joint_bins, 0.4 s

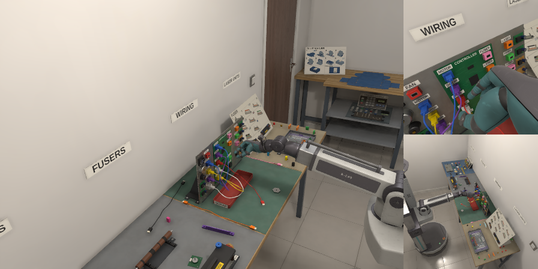R joints 12 99 48 3 -34 64, 769 -107 1096, 72 44 -54, 54 -84 3, 11, tips 15 26 122, 15 69 123, 6 36 87, -8 31 78, -18 33 70. Torso joints 601. Base. Camera 409 1231 1964, 34 -81 -47, -93 -35 -6

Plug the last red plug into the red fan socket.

148 125 130 219 97 14 29 128 128 128 128 128 128 128 128 128 128 128 128 128 128 128 128 128 128 128
